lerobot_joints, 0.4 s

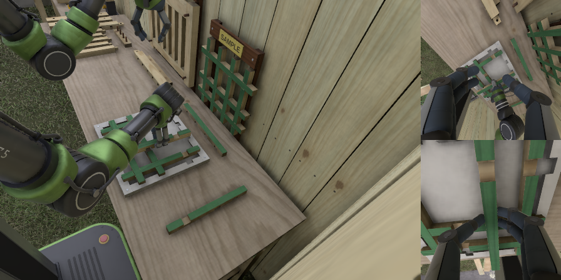R joints -35 13 74 34 -69 119, 451 108 59, -5 -4 -100, 0 -100 4, 16, tips 0 -17 144, 12 17 145, -12 17 146. L joints 17 17 119 34 -107 143, 531 301 343, 0 0 -100, 78 -62 0, 40, tips 0 29 145, 12 -28 147, -12 -28 147. Torso joints 752. Base. Camera 228 -459 721, 43 53 -73, 84 -53 11
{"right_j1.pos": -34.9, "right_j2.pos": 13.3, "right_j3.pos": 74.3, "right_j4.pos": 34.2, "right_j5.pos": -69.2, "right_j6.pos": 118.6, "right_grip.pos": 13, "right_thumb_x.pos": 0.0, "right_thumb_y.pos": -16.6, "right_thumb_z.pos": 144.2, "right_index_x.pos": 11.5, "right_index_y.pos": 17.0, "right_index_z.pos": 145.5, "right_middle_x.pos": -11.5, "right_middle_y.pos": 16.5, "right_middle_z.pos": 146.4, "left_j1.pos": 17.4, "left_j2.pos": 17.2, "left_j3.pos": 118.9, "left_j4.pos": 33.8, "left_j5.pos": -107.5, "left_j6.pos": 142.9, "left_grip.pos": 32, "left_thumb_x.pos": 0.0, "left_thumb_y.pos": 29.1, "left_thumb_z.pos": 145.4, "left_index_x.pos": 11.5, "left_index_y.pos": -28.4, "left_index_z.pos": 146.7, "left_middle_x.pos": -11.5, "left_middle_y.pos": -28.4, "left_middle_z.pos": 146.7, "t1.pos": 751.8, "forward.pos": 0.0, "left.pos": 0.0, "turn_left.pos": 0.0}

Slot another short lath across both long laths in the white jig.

{"right_j1.pos": -34.8, "right_j2.pos": 14.0, "right_j3.pos": 73.0, "right_j4.pos": 34.7, "right_j5.pos": -69.4, "right_j6.pos": 117.9, "right_grip.pos": 1, "right_thumb_x.pos": 0.0, "right_thumb_y.pos": 2.8, "right_thumb_z.pos": 136.0, "right_index_x.pos": 11.5, "right_index_y.pos": 2.7, "right_index_z.pos": 140.1, "right_middle_x.pos": -11.5, "right_middle_y.pos": -0.7, "right_middle_z.pos": 139.5, "left_j1.pos": 17.4, "left_j2.pos": 17.2, "left_j3.pos": 118.9, "left_j4.pos": 33.8, "left_j5.pos": -107.5, "left_j6.pos": 142.9, "left_grip.pos": 32, "left_thumb_x.pos": 0.0, "left_thumb_y.pos": 30.1, "left_thumb_z.pos": 145.3, "left_index_x.pos": 11.5, "left_index_y.pos": -28.5, "left_index_z.pos": 146.2, "left_middle_x.pos": -11.5, "left_middle_y.pos": -28.5, "left_middle_z.pos": 146.2, "t1.pos": 751.8, "forward.pos": 0.0, "left.pos": 0.1, "turn_left.pos": 0.0}
